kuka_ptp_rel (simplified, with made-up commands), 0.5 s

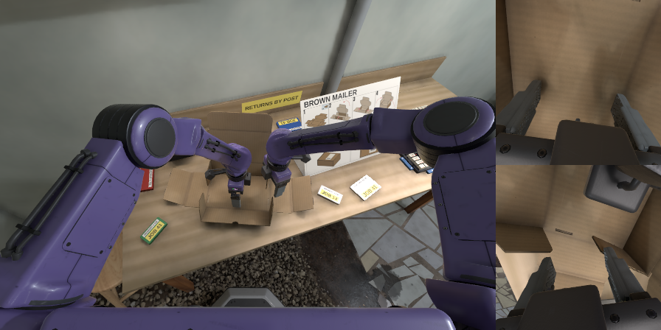R joints 103 17 46 90 -56 -60 -36, 497 -87 843, -2 2 -100, 92 39 -1, 66. L joints 106 -14 19 76 -17 -38 -43, 502 36 781, 0 0 -100, -100 9 0, 94. Torso joints 792. Base. Head 0 55. Camera 120 1 1497, 58 0 -82, 0 -100 0

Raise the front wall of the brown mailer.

R: PTP_REL {A1 0.18, A2 0.04, A3 -0.05, A4 0.26, A5 -0.05, A6 0.05, A7 0.15}
R: GRIP(66.2)
L: PTP_REL {A1 -4.93, A2 11.70, A3 13.82, A4 0.95, A5 -24.76, A6 -8.79, A7 16.43}
